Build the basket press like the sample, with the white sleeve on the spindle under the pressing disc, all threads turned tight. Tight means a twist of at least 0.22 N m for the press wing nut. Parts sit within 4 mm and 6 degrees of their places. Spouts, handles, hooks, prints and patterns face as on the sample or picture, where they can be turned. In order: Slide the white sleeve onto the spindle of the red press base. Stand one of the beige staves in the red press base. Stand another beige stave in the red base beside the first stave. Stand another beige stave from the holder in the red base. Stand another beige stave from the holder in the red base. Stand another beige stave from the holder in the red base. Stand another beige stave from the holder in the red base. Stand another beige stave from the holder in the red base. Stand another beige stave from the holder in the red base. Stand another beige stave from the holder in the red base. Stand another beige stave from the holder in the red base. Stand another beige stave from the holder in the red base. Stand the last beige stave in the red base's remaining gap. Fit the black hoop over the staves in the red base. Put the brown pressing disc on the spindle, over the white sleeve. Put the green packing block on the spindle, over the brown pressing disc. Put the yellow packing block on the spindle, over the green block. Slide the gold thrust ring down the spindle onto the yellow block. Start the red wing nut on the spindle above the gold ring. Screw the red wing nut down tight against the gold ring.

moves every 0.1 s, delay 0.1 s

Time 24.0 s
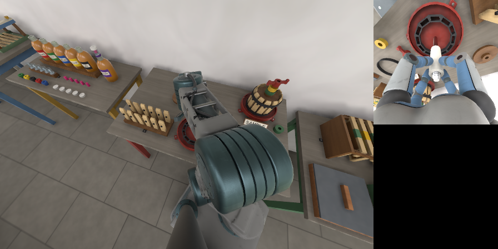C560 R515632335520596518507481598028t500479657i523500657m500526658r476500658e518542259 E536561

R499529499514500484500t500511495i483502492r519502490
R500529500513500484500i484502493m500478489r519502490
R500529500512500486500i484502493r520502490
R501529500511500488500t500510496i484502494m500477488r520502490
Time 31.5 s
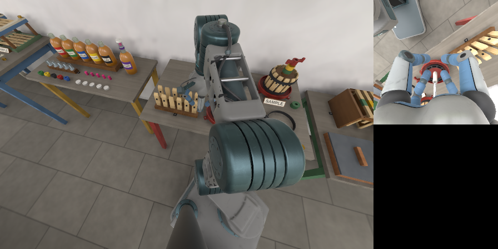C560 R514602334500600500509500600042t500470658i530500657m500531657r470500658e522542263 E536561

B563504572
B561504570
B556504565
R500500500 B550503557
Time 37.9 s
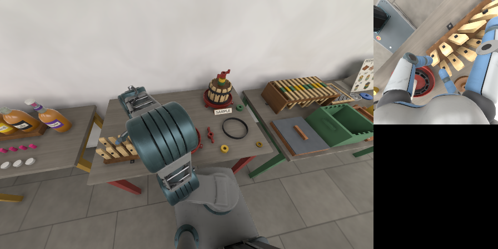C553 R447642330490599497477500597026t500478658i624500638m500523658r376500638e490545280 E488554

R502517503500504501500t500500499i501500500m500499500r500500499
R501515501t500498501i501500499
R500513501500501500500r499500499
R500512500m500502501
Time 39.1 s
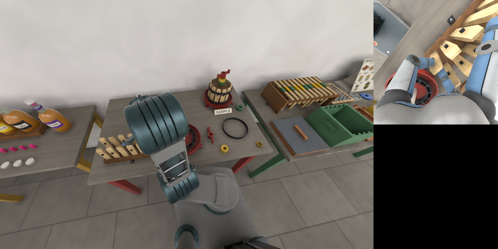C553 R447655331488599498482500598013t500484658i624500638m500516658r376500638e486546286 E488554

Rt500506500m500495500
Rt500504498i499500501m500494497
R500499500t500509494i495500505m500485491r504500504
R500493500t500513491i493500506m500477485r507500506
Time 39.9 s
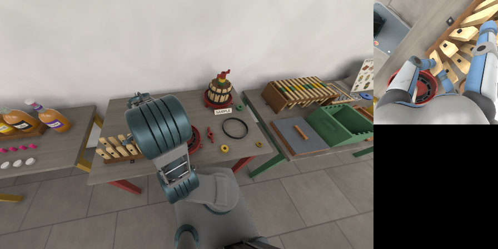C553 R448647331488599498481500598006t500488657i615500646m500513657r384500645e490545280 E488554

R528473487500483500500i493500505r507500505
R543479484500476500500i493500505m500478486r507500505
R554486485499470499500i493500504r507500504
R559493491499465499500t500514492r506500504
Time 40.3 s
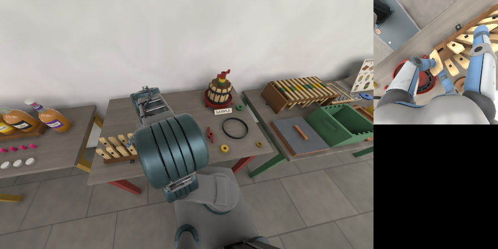C553 R459637327488599496459499591006t500488657i608500651m500513657r391500650e496545270 E488554

R560499498499462499500e494504488
R560502507499460499500i496500502r504500502e486498503
R559504514500460499500i496500502r501500500e489496518
R557505524500461498500e496495531
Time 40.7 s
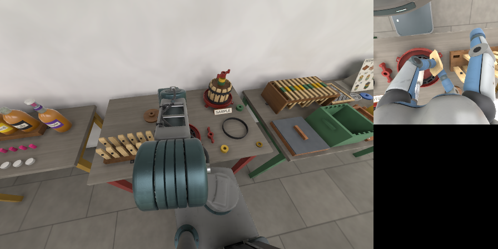C553 R483635325492599491418499557006t500488657i603500653m500513657r397500654e495546264 E488554

R553506532500463498500i496500502r502500501
R546505538500466498500
R540504542500470498500r504500502
R532503542500477499500
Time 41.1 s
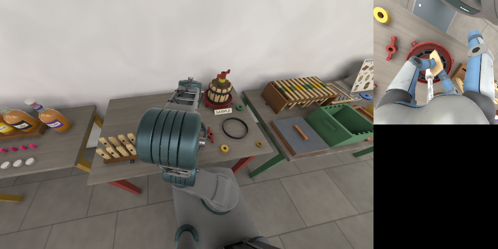C553 R507637340499599488400499502006t500488657i598500656m500513657r400500655e497544285 E488554

R522503539500484499500
R510503534501492499500
R501503526
R496503514
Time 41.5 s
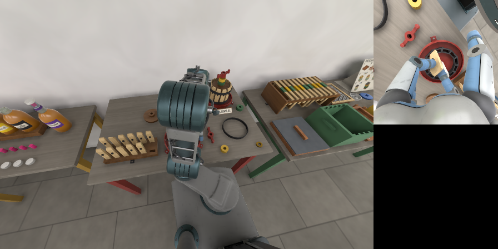C553 R515638353502599488402500482006t500488657i598500656m500513657r402500656e500545297 E488554

R494503506
hold
R498501500
hold
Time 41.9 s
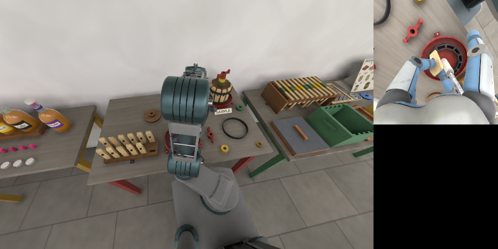C553 R513639357502599488402500483006t500488657i598500656m500513657r402500656e500545300 E488554

hold
R500503500
R500507500
R499511500
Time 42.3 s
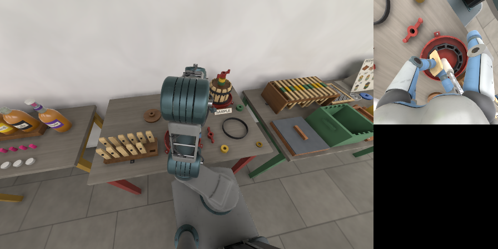C553 R513640357502599488402500483006t500488657i598500656m500513657r402500656e500545301 E488554

R500512500
R500513500
R500514500
R500512500
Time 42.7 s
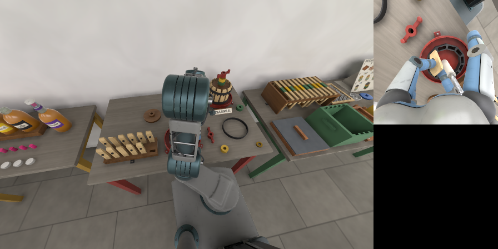C553 R513646357502599488402500483006t500488657i598500656m500513657r402500656e501546304 E488554

R500509500
hold
hold
hold
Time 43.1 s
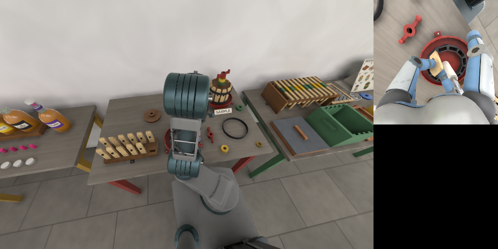C553 R513649357502599488402500483006t500488657i598500656m500513657r402500656e501546305 E488554

Rt500511494m500483490r501500500
Rt500504498m500494497r501500500
R500499500t500499500m500501500r499500500
R500498500t500497500m500503500r499500500
R500494500t500495500m500505500
R500487500t500492500i513500493m500507500r488500493
R498478503500503500500i519500488m500505500r482500488
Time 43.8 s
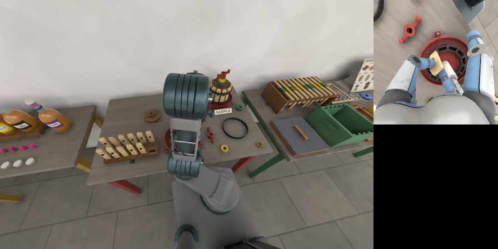C553 R513648357502599488402500483013t500485657i598500656m500517658r402500656e501546304 E488554

R494471507500508500500t500496500i519500487r482500488
R483469518499517500500t500499500i515500489r486500490
R471472526499526500500i510500492r491500493
R458479527500535500500r493500494
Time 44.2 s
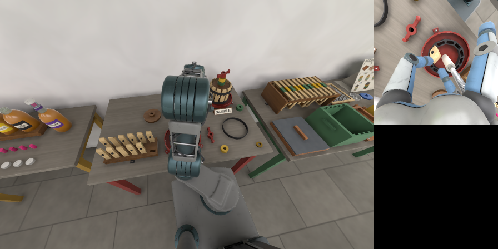C553 R509637361501599488400500495024t500479657i617500644m500521658r383500644e500545302 E488554

R448486520500541501500i503500497
R442493507500545501500
R440500495500546501500
R441505483501546501500
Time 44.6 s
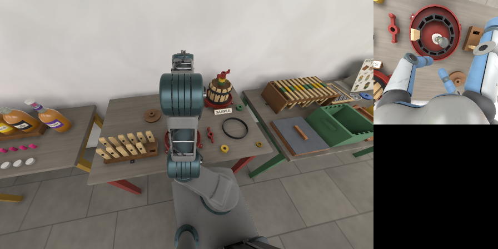C553 R489630369495599489413501550024t500479657i623500639m500521658r377500638e497547306 E488554

R443509476501544501500
R446513471500540502500
R448516469500534502500
R452519470500523501500
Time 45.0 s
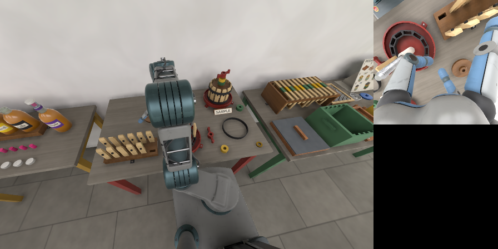C553 R465633360490599495460500592024t500479657i624500638m500522658r376500638e491547298 E488554

R457522474500513501500
R468526483e484506497
R479529490
R489528495
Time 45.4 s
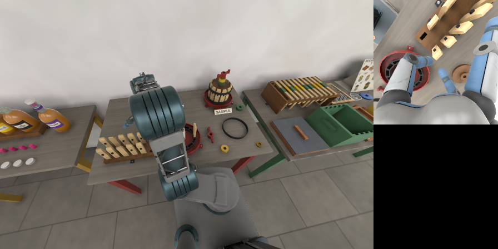C553 R446644349488599497482501598024t500479657i624500638m500522658r376500638e483549294 E488554

R496526499t500505500m500495500
R500519500
R501512500t500505500m500495500
R501505500t500505500m500495500
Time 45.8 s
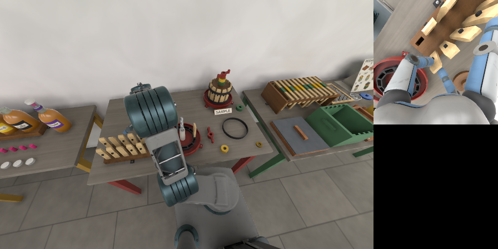C553 R444654349488599497482500598016t500483657i624500638m500518658r376500638e481550297 E488554

Rt500505500m500495500
Rt500505500m500495500
Rt500502499m500496498
Rt500507496i498500502m500487493r503500503
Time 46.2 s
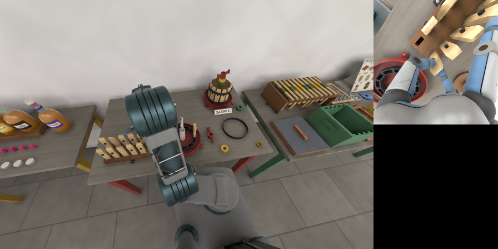C553 R444655349488599498482500598009t500487658i624500638m500515658r376500638e481550297 E488554

R500499500t500512492i495500505m500479487r506500505
R500494500t500514491i493500506m500478486r507500506
R500486501t500514492i493500506m500478486r507500505
R501475501500498500500i493500506r507500505
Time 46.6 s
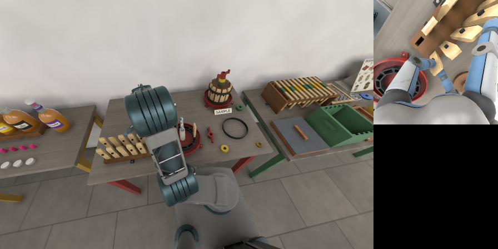C553 R444653349488599498482500598006t500488656i619500643m500513657r382500643e482550296 E488554

R503467503500494500500i493500505r507500505
R512462510500483500500i494500504r507500505
R523461518500472500500i495500503r507500505
R536465523500462500500i494500504r507500504
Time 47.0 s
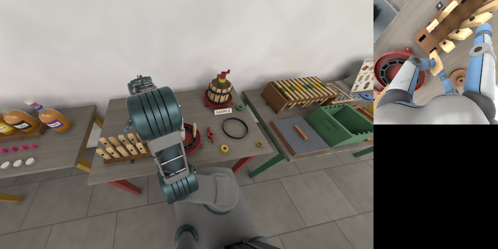C553 R448639351488599496465499594006t500488656i611500649m500513657r390500649e486547295 E488554

R545472524499454499500i493500504r507500504
R550482522499450499500i493500504r508500504
R551491519499449500500
R552499515500449500500i496500502r506500503e509500511
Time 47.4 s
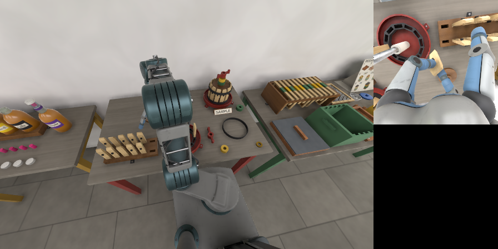C553 R466628360493599490415500552006t500488656i604500653m500513657r398500653e493547302 E488554

R552505513500449499500
R552512512500450499500i497500501
R552516511500452499500
R549519509501459499500i497500501
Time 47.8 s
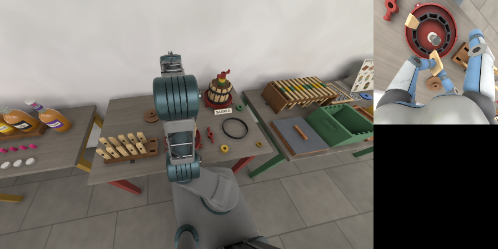C553 R485630365500599488400499490006t500488656i601500655m500513657r402500655e496546305 E488554

R542518505501467499500
R534516502500476499500
R527512499500483499500
R517507496501490499500
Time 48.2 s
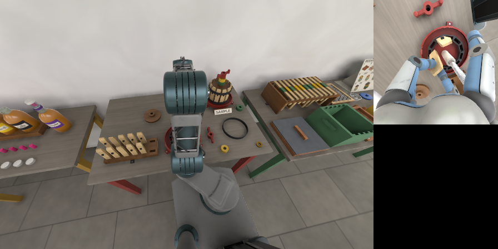C553 R503638368506599490417499444006t500488656i598500655m500513657r403500656e500546308 E488554

R509503495501495499500
R504501496500498499500
hold
hold
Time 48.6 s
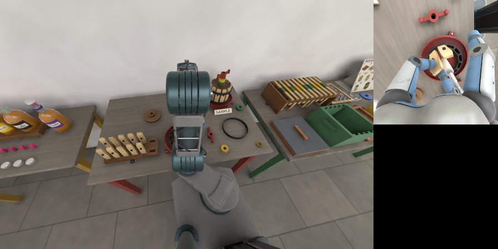C553 R508640366508599491424500435006t500488656i598500655m500513657r403500656e501545307 E488554

R500500500
hold
R500503500
R499506500
R499508500
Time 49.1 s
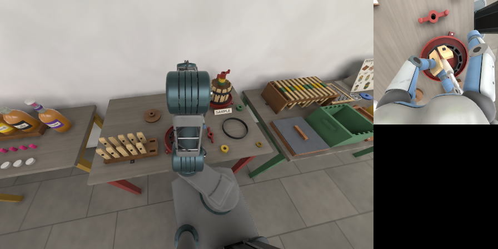C553 R508640366508599491424500435006t500488656i598500655m500513657r403500656e501546307 E488554

R500510499
R501512499
R500512500
R500512500
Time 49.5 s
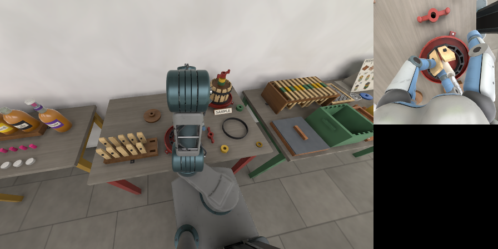C553 R508646366508599491424500435006t500488656i598500655m500513657r403500656e501546309 E488554

R500510500
R500507500
R500504500
R500502500
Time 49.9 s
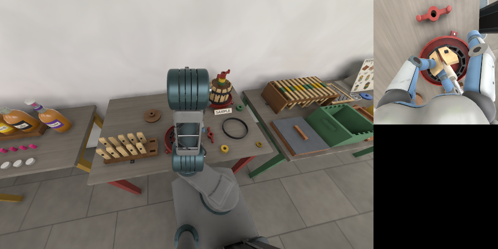C553 R508649366508599491424500435006t500488656i598500655m500513657r403500656e501546311 E488554

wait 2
Rt500507497m500488494
R500500500t500501500m500501500
R500499500t500498500m500502500
R500498500t500496500m500504500
R500494500t500493500i507500496m500506500r492500496
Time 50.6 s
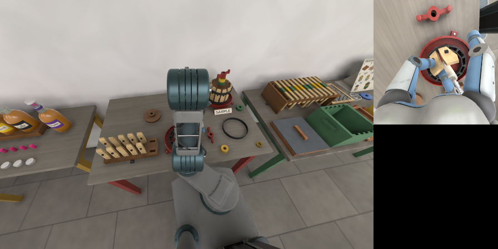C553 R508649366508599491424500435011t500485657i598500655m500516657r403500656e501546311 E488554

R500488500500501500500t500493500i517500491r485500492
R497478502500504500500t500496500i518500489m500504500r485500491
R492470504500509500500i514500490r486500490e495500491
R478469506500516500500i510500492r486500490
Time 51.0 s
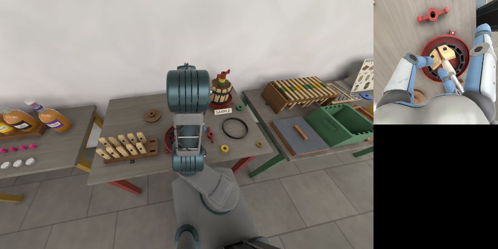C553 R507642367507599491421500439022t500479657i614500647m500521657r389500648e501546308 E488554

R463472507499524500500i508500493r490500493
R450482502499532500500i506500495r493500495
R444491493500539500500r497500497
R443500482500544501500i502500498
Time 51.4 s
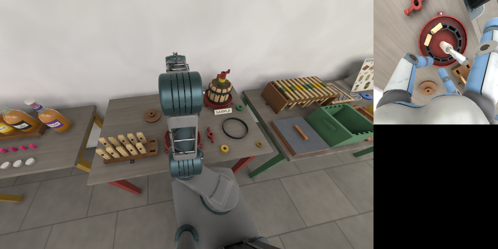C553 R491632368504599488404500473023t500479657i623500639m500521657r377500640e497546307 E488554

R445506473500547501500
R449510467500548501500r499500499
R451512462500549501500
R454513459500548501500
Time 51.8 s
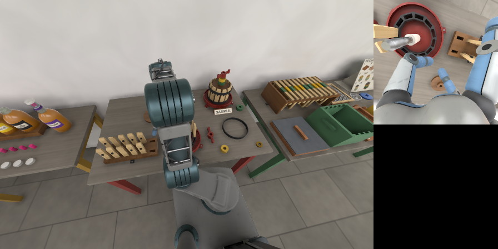C553 R468634357496599489408501540023t500479657i624500638m500521657r376500638e491547300 E488554

R456513458500547501500
R456512458500543501500
R457510460500538501500
R461509466500530501500
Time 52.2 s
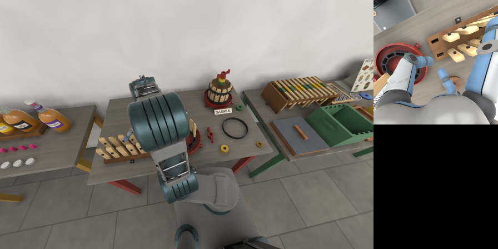C553 R447640338490599495458500591023t500479657i624500638m500521657r376500638e487546284 E488554

R465510474500523501500
R473514483500515501500
R482519491500509501500
R491523497
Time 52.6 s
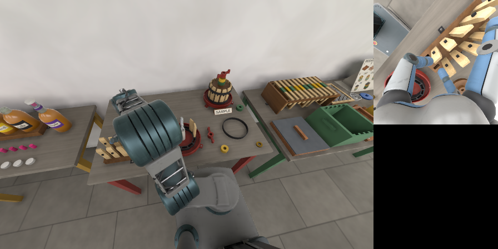C553 R435646329489599498482500598023t500479657i624500638m500521657r376500638e483547282 E488554

R497524500t500504500m500495500
R500519500
R501512500t500504500m500495500e495504502
R500505500t500504500m500495500
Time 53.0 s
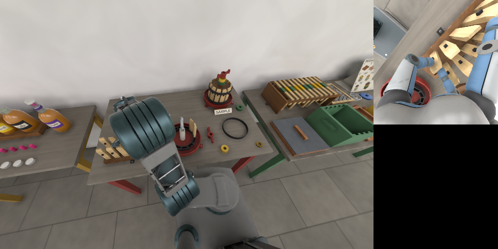C553 R434654329488599498482500598015t500483657i624500638m500517657r376500638e479548284 E488554

Rt500504500m500495500
Rt500504500m500495500
R501500500t500500499m500498499
R501499500t500505497i497500502m500490495r501500501
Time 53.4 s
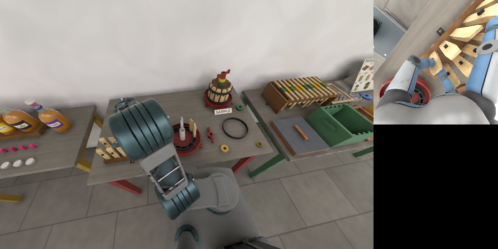C553 R434654329488599498482500598009t500486658i624500638m500514658r376500638e479549284 E488554

R500494500t500510494i494500505m500482489r505500504
R500486500t500514492i493500506m500479486r507500506
R501475501i493500505m500480487r507500506
R504466502i493500505r507500505
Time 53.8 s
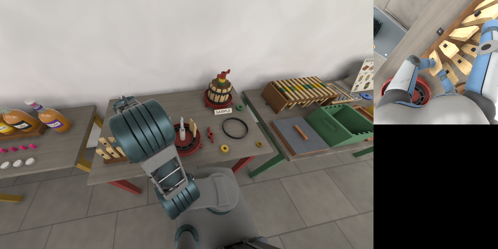C553 R434650329488599498482500598006t500486656i618500643m500512657r381500642e480548283 E488554

R514466505i493500505r507500505
R525472508i493500505m500480488r507500505
R541481510i493500504r507500505
R553489509i493500504r507500505
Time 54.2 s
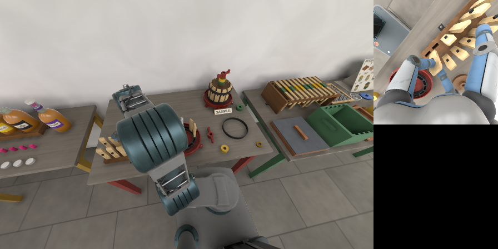C553 R445637332488599499482499598006t500487656i609500649m500512657r390500649e488545277 E488554

R560495506i494500504r507500504
R561499503
R561502500499498499500i496500503
R562503499499494499500i494500503r504500502
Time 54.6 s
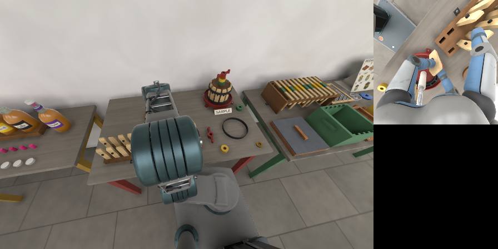C553 R470636334487599498481499598006t500487656i603500653m500512657r397500653e494545270 E488554

R562503500500481499500
R562502502500467499500i495500502r504500502
R560501505500458499500
R556500509499454499500
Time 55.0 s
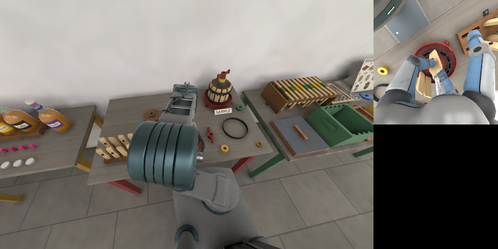C553 R493636334488599495450499587006t500487656i598500655m500512657r400500655e493545270 E488554

R548500515499458498500r502500501
R537501521500466498500
R522504524500475499500
R510507524500482499500e507499529
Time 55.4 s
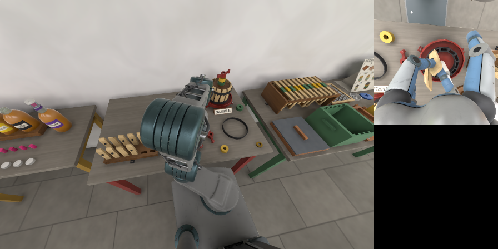C553 R512637342494599489410499544006t500487656i597500656m500512657r402500656e497545285 E488554

R502507518500489499500
R498506510501495499500
R499503505501498499500
hold
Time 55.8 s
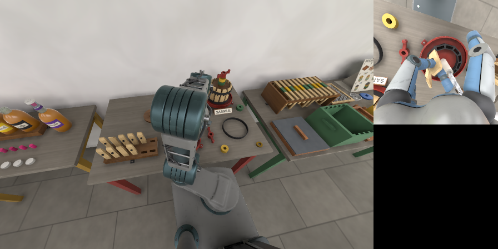C553 R512639347496599488406500534006t500487656i597500656m500512657r402500656e498545291 E488554

hold
R499503500
R499506501
R499508501
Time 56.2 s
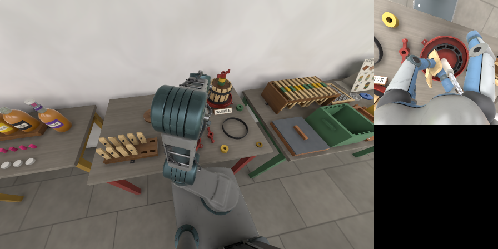C553 R512641347496599489406500534006t500487656i597500656m500512657r402500656e498545292 E488554

R499510500
R500512500
R500513499
R500512500
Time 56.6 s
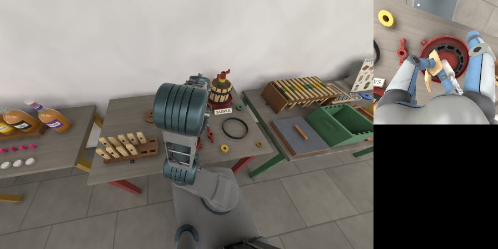C553 R512645347496599489406500534006t500487656i597500656m500512657r402500656e498545293 E488554

R500510500
R500507500
R500504500
hold
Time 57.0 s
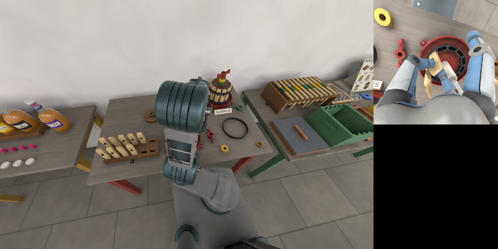C553 R511649347496599489406500534006t500487656i597500656m500512657r402500656e499545296 E488554

hold
Rt500510495m500484491
Rt500503498m500495497
R501499500t500499500m500501500
R501498500t500497500m500503500
R500493500t500495500m500505500
R500488499
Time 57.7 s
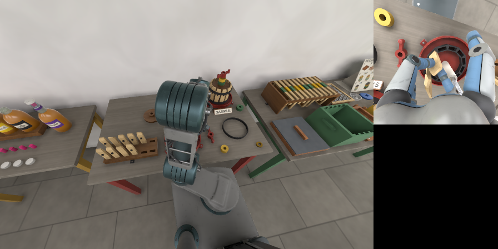C553 R512648347496599489406500534010t500485656i597500656m500514657r402500656e499545296 E488554

R499486497t500498500i508500496m500505500r493500496
R497485492t500499501i514500492r485500491
R491487479t500499501i519500489r482500489
R484489465t500498501i515500490m500502500r486500490
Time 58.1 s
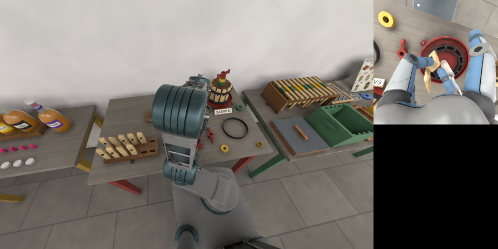C553 R511642345496599489406500534020t500481657i606500651m500519657r393500651e497544287 E488554

R475491454i511500492r488500491
R467493450500501500500i509500493r491500493
R459495452499506501500e492502446
R452497458499512501500i505500496r497500497e499500455
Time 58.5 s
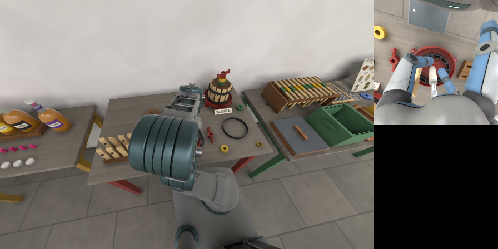C553 R499639326496599490406500535023t500479657i621500641m500521657r378500640e492545264 E488554

R446500470499518500500e506498470
R441502484499522500500r499500499
R438504500499525501500
R438505514500527501500
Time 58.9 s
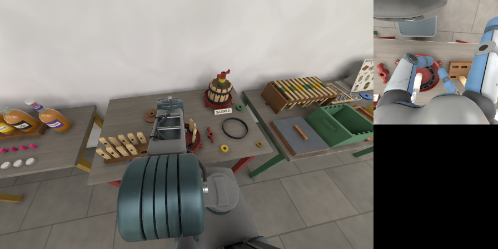C553 R476639315494599491420501559023t500479657i624500638m500521657r376500638e495545259 E488554

R440505526500528501500
R443504533500528502500
R448504540500527502500
R452504543501526502500
